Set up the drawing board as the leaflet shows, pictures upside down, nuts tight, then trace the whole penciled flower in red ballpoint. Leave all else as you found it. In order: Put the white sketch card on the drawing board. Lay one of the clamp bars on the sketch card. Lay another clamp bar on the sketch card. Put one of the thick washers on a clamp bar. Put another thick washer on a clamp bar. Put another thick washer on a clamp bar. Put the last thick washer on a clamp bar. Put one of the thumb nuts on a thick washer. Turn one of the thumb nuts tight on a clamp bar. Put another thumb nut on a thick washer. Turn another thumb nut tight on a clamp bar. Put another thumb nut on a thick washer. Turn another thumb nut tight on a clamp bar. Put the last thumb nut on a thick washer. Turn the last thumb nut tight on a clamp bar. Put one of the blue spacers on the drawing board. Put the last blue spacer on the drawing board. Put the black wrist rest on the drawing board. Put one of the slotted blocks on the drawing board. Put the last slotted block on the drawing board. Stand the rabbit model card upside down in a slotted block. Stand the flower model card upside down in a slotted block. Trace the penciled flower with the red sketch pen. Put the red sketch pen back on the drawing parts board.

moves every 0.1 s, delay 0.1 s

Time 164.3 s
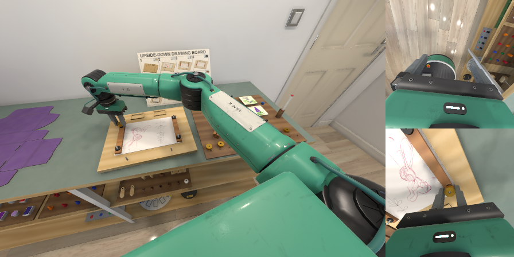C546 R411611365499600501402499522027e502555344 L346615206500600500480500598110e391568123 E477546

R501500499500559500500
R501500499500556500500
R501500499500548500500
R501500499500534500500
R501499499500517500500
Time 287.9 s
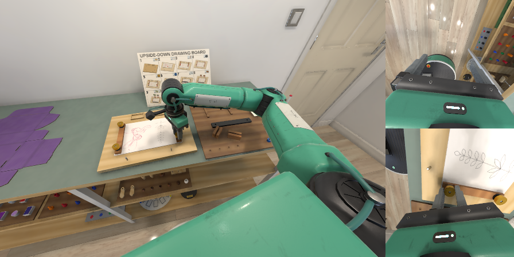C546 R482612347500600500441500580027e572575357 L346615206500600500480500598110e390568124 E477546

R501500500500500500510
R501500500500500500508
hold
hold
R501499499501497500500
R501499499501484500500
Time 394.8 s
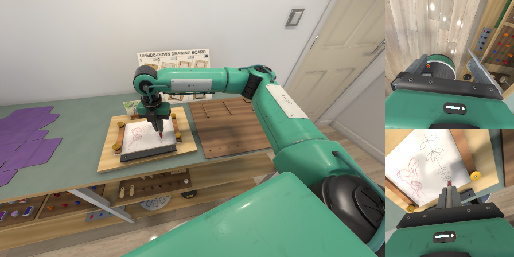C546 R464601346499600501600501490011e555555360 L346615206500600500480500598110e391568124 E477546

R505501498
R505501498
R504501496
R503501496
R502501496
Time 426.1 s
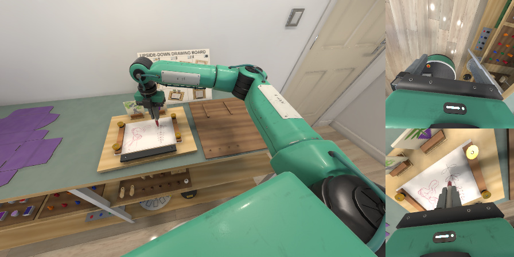C546 R456601366500600500600500490011e548555359 L346615206500600500480500598110e391568124 E477546

R503501503
R504501504
R505501506
R507501506
R506501506
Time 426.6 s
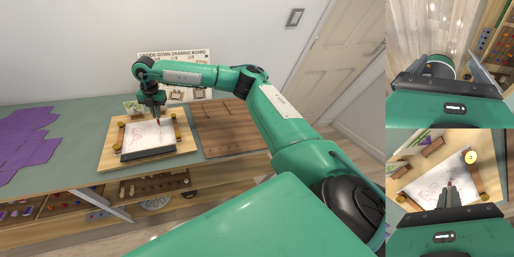C546 R457601368499600500600501490011e549555359 L346615206500600500480500598110e391568124 E477546

R504501507
R502501507
R500501508
R500501508
R500501508
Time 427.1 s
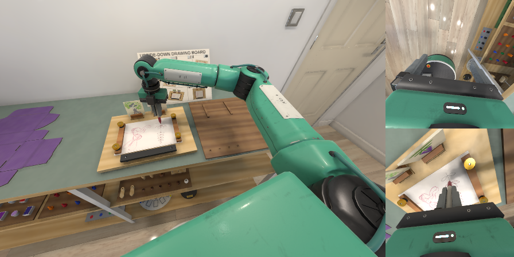C546 R458601372500600500600500490011e549555359 L346615206500600500480500598110e390568124 E477546

R500501508
R500501508
R500501507
hold
R501501502
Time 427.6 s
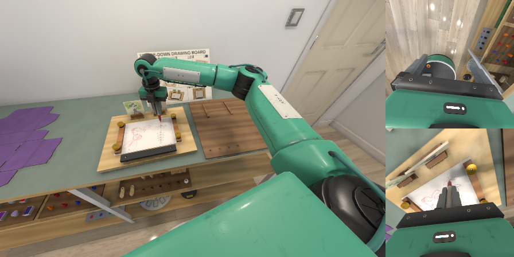C546 R457601375500600500600500490011e548555359 L346615206500600500480500598110e391568124 E477546

hold
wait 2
R502501500
R503501500
R504501500
R506501501
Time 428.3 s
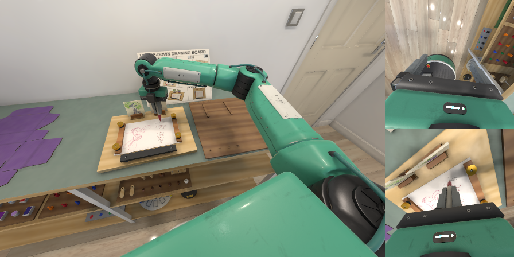C546 R457601375499600501600501490011e549555359 L346615206501600500480500598110e391568124 E477546

R508501502
R509501503
R509502502
R509501501
R509501501
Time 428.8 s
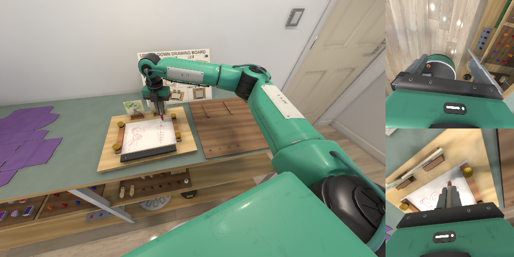C546 R460601376499600501600501490011e551555359 L346615206500600500480500598110e391568124 E477546

R508501500
R508501498
R508501497
R507501497
R505501498
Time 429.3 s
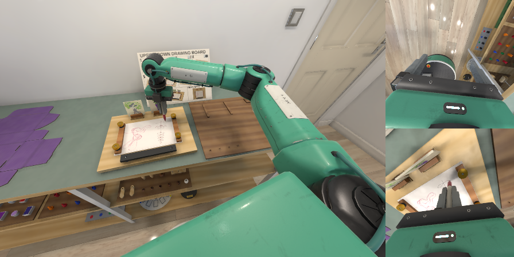C546 R463601376499600501600501490011e555556360 L346615206500600500480500598110e391568124 E477546

R503501498
R500501497
R497501496
R496501496
R496501497
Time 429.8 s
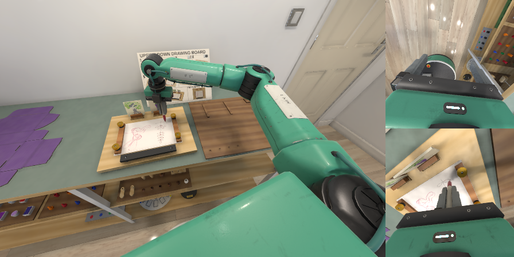C546 R463601375500600501600500490011e554555360 L346615206500600500480500598110e390568124 E477546

R495501498
R495501499
R494501500
R493501501
R493501502
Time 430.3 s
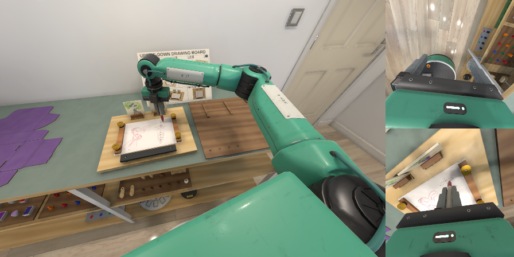C546 R460601375500600501600500490011e551555359 L346615206500600500480500598110e390568124 E477546

R493501502
R494501501
R495502499
R495501499
R494501499
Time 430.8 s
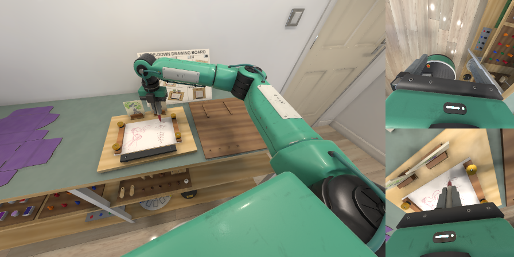C546 R457601375500600501600500490011e548555359 L346615206500600500480500598110e390568124 E477546

R494501499
R494501498
R495501498
R495501497
R496501497
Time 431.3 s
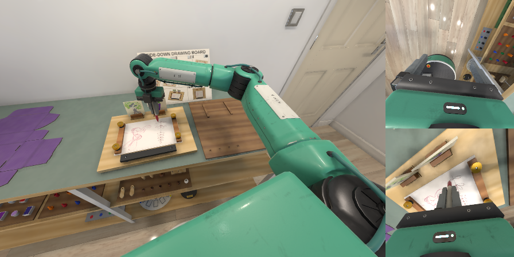C546 R454601375500600501600500490011e545555359 L346615206500600500480500598110e390568124 E477546

R496501496
R496501495
R496501494
R498501495
hold
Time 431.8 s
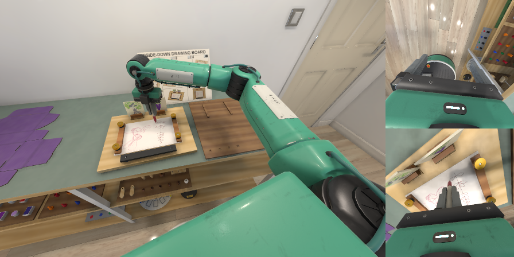C546 R451601373500600501600500490011e543555359 L346615206500600500480500598110e391568124 E477546

R504501498
R508501499
R510501500
R509501501
R508501502
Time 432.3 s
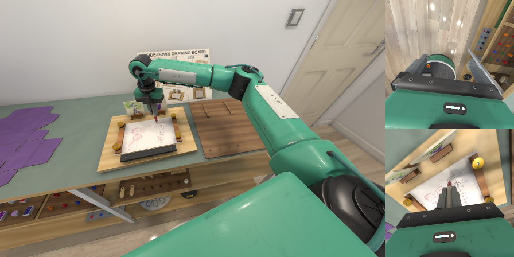C546 R453601372499600501600501490011e545555359 L346615206500600500480500598110e391568124 E477546

R508501503
R507501504
R507502505
R506501505
R505501504
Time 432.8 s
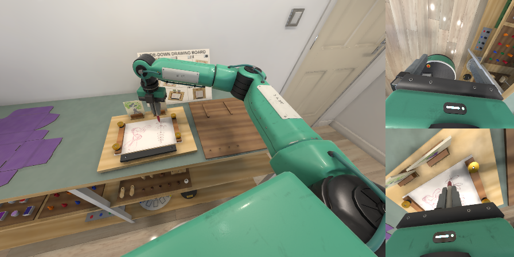C546 R456601374499600501600501490011e547556359 L346615206500600500480500598110e391568124 E477546

R505501503
R505501502
hold
hold
R501501501
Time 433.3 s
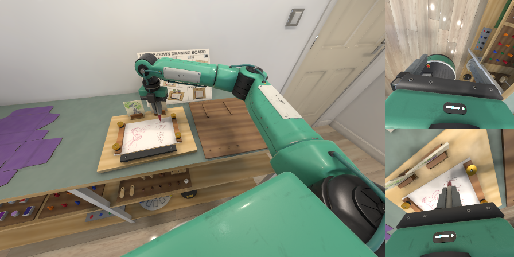C546 R457601375499600501600501490011e549556359 L346615206500600500480500598110e391568124 E477546

R501501502
R500501505
R500501507
R500502507
R501502506
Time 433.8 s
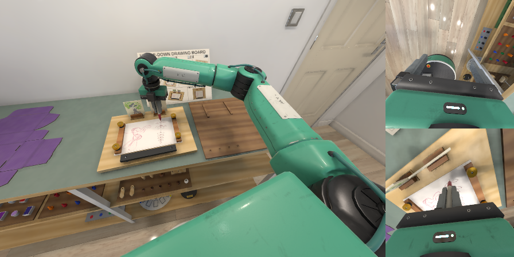C546 R457601377500600500600500490011e547556359 L346615206500600500480500598110e391568124 E477546

hold
hold
hold
R502492501
R504481501
R515468501500501500500
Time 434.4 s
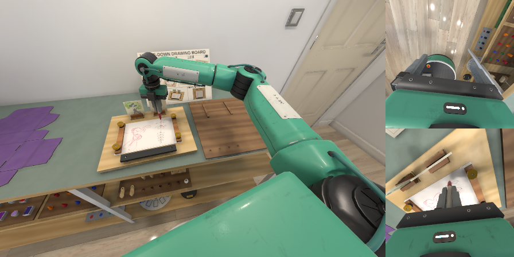C546 R457600379500600500600500490011e547555359 L346615206500600500480500598110e391568124 E477546

R528464501500502500500e523480499
R542473502500504500500
R552485503499505500500
R557494504499505500500
R557497504499505500500
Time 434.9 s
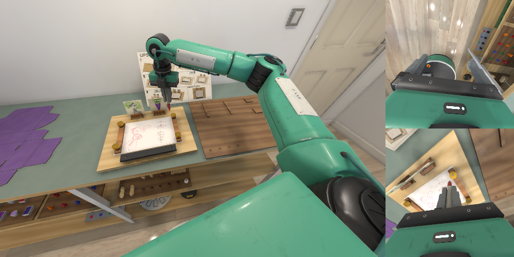C546 R473586380500600501599500485011e562548359 L346615206501600500480500598110e391568124 E477546

R557499503499505500500
R557500504500505500500
R557500504500506500500
R558499504499506500500
R557499504499505500500e544503481
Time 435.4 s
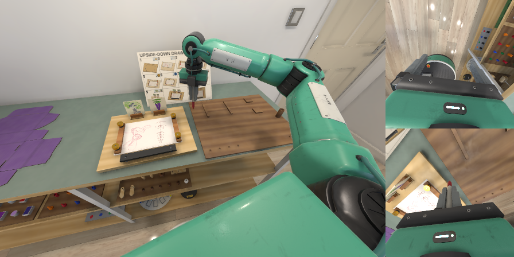C546 R503586382499600500597501476011e589551353 L346615206501600500480500598110e390568123 E477546

R557499504500505500500e544502478
R557499503500505499500e542502476
R557499503499505499500e539503475
R556499503499505500500
R556499504500505500500
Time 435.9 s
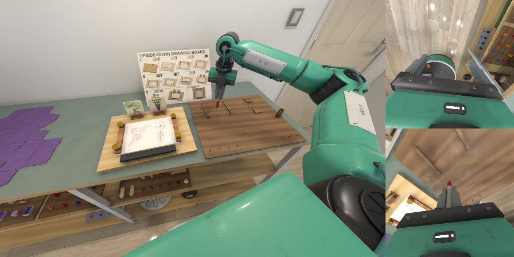C546 R530586384499600500595501467011e612552341 L346615206500600500480500598110e390568124 E477546

R557500504500505500500
R557499504500505500500
R557499503500505500500
R556499503500505499500
R556499503499506499500
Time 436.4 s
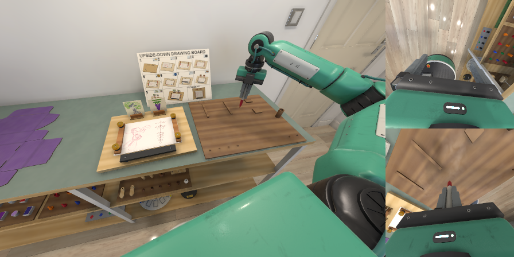C546 R563586386498600499591501458011e629555326 L346615206500600500480500598110e390568124 E477546

R556499504499506500500
R557499504500505500500
R556499503500505499500
R555499503500505499500
R553500503500505500500
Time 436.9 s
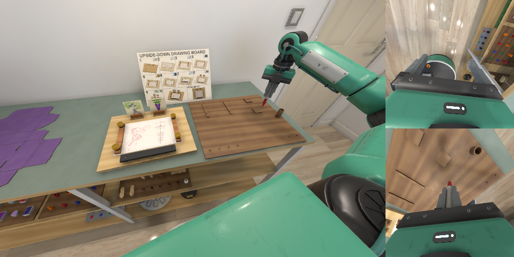C546 R593586388498600498586501449011e639557313 L346615206500600500480500598110e390568124 E477546

R550501503500505500500
R545503502500504500500
R533505502500503499500
R522507501
R509504500
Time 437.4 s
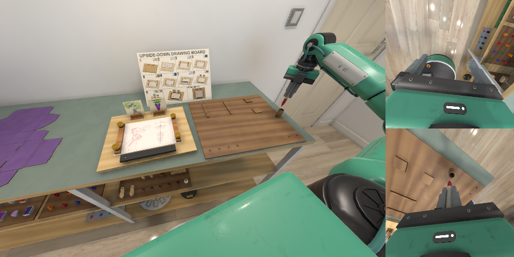C546 R617588390498600498582501442011e643558306 L346615206500600500480500598110e389568124 E477546

R503501499
R500499499
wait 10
R499499498
hold
hold
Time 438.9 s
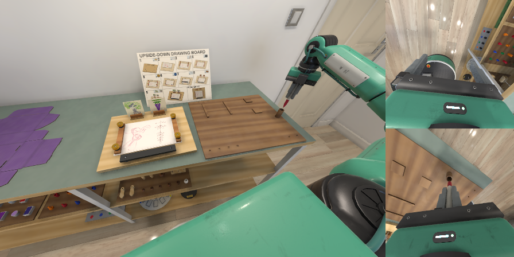C546 R619589390499600498582500442011e643558305 L346615206500600500480500598110e390568124 E477546

hold
R499505499
R498513498500501501500
R499520498
R500523499
R500523499
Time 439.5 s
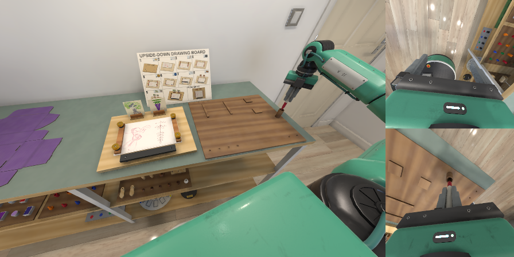C546 R619595390498600498581500442011e644559304 L346615206500600500480500598110e390568124 E477546

R500520499
R500515498
R500509499
R499504499500500500500
hold
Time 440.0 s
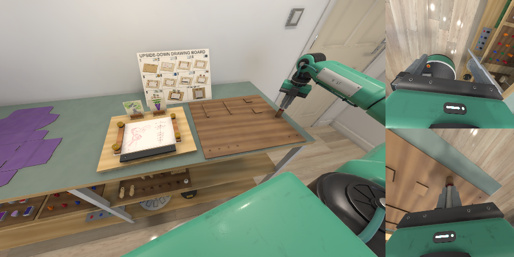C546 R619604390498600498581501442011e645559303 L346615206500600500480500598110e390568124 E477546

hold
hold
R500498498500500500534
hold
hold
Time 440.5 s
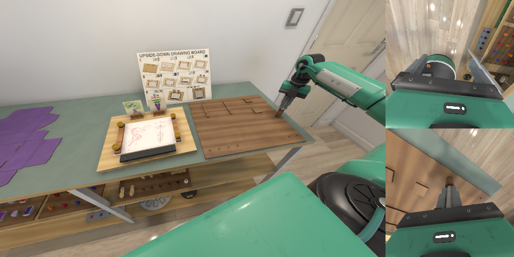C546 R619605390499600498581500442012e645559302 L346615206500600500480500598110e390568124 E477546

R500499499
hold
hold
R500494499
R500486499
R500475499
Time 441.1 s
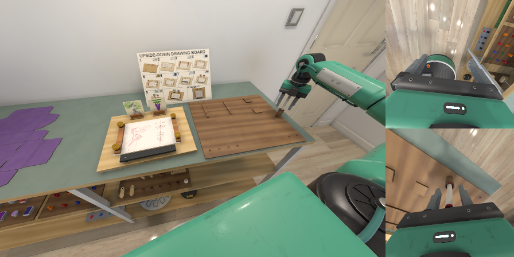C546 R619603390498600498581500442045e645559303 L346615206500600500480500598110e390568124 E477546

R500465499
R500457500
R500455500
R497456495500500500540
R493460486500500500540
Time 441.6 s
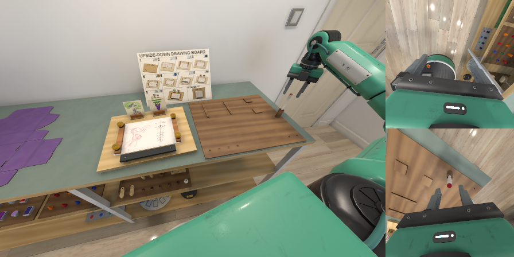C546 R619586390498600499581501441045e643558306 L346615206500600500480500598110e390568124 E477546

R493469483500500500540
R496482488500500500533e501497498
R498493494e500497499
R499499498e500499500
Re499499501
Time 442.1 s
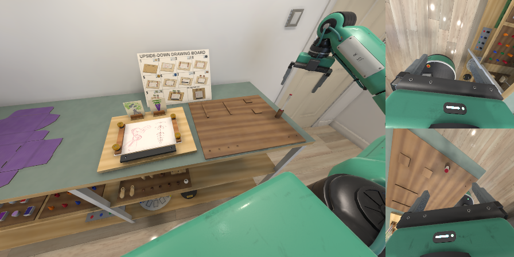C546 R616573385498600499581501441110e643557306 L346616206500600500480500598110e390568124 E477546

hold
hold
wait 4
R500500499
hold
hold
